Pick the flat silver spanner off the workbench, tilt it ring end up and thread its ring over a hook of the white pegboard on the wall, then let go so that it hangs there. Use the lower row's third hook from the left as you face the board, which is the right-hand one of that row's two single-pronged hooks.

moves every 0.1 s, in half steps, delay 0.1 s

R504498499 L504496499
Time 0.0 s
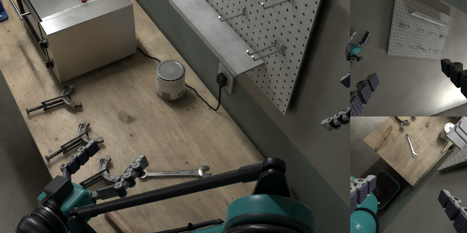C553 R582688400462590521548500588116e618643282 L475679365557507582423541550116e526622297

R504502499 L504502499
R504516499e500518500 L504514499e500518500
R503534497e500536500 L504534499e498536501
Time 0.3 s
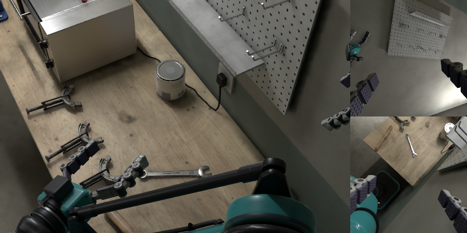C553 R582688400462590521548500588116e618643282 L475679366557507582423541550116e526622297

R501554497e501552497 L501552497e496552501
R501562497e501558497 L501562497e492558502
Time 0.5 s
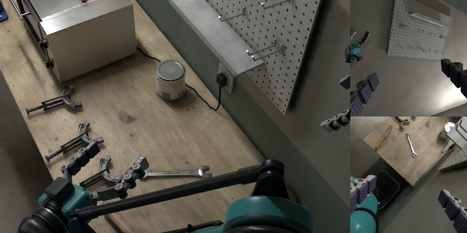C553 R582691400462590521548500588116e618645282 L475681366557507582423541550116e525624297

R502562499e500558500 L501562497e494558502
R504560499e499558498 L504560499e496558501
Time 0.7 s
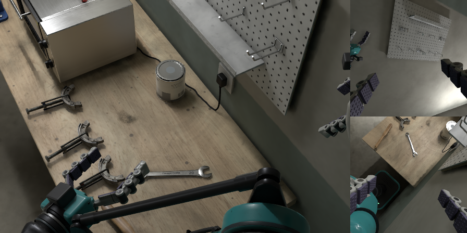C553 R582696400462590521548500588116e618650282 L475686365557507582423541550116e525628297

R504556499e500558500 L504556499e500558500
R504552499e500558500 L504552499e504558499
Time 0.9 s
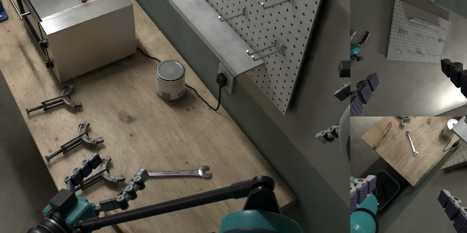C553 R582700400462590521548500588116e618654281 L475691365557507582423541550116e524633297

R504540499e501556502 L504540499e510556499
R504524499
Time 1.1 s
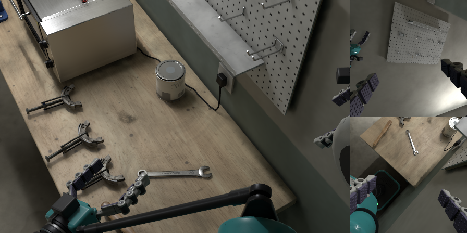C553 R582705400462590521548500588116e618659281 L475696365557507582423541550116e524637297

hold
hold
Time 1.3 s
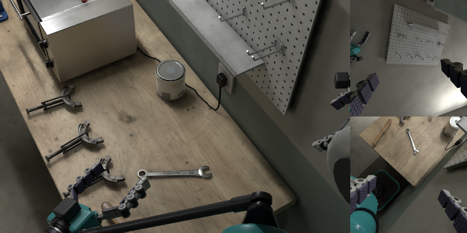C553 R582708400462590521548500588116e618663282 L475699366557507582423541550116e525641297

hold
L504502501501500502460
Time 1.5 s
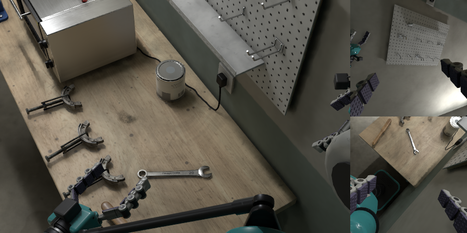C553 R582708400462590521548500588116e618663282 L475699366557507582423541550116e526642297

L509512510498502507460
L515528522494506514460
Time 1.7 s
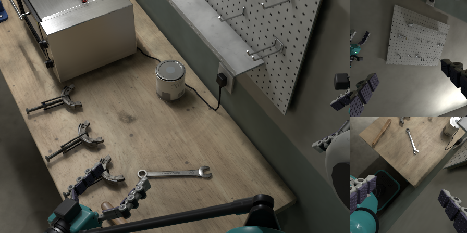C553 R582708400462590521548500588116e618663282 L475699366557507582423540550115e526642297

L527548540491512524460
L534566555487516531478
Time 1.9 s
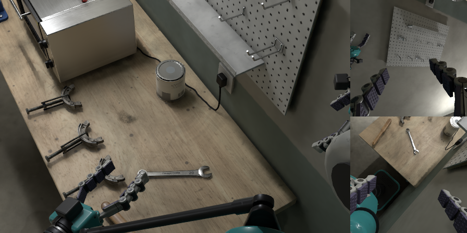C553 R582708400462590521548500588116e618663282 L476701367557509581423539550074e526642297

L538580564485518538500
L540586567482520543500
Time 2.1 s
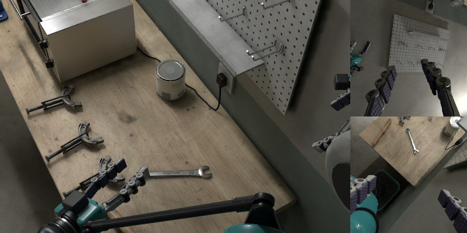C553 R582708400462590521548500588116e618663282 L478705371560516579422535552053e525642298

L539586565481520546500
L539586565481520546500
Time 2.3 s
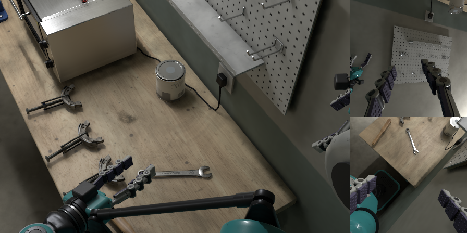C553 R582708400462590521548500588116e618664282 L481712376562526575422529555053e524642299

L538584564481520546500
L538582562481520546500
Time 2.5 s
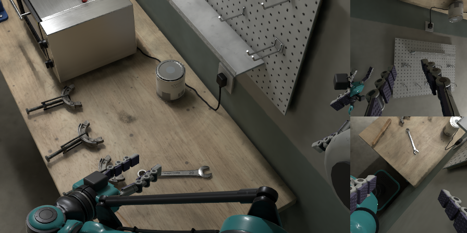C553 R582708400462590521548500588116e618664282 L483719382562537569422522558053e524643300

R501498497 L535580560481522548500
L533580559481522548500
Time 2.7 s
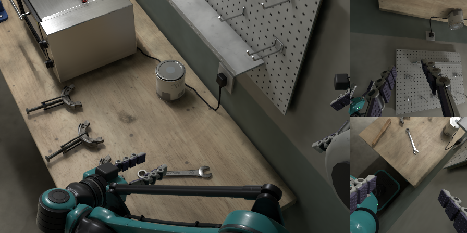C553 R582708400462590521548500588116e618664282 L486726387561547564423516562053e524643302

L533578559481520548500
L532578557481520548500
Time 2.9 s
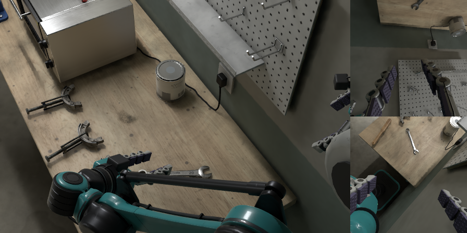C553 R582708400462590521548500588116e619664282 L488731390559555559425512565053e523643303

L532576557481520548500
L530576556481520546500
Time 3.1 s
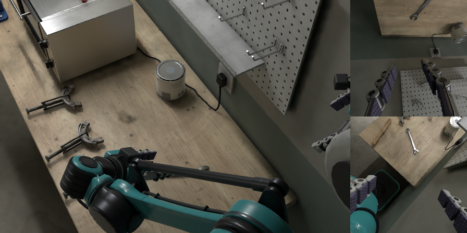C553 R582708400462590521548500588116e619664282 L491739396553567551428504569053e523643305

L530576556481520546500
L527576554481520546500
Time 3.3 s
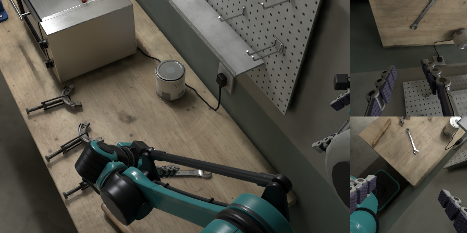C553 R582708400462590521548500588116e619664282 L494745401547576544432500573053e523643308

L527576554483522547500
L527576554483522547500
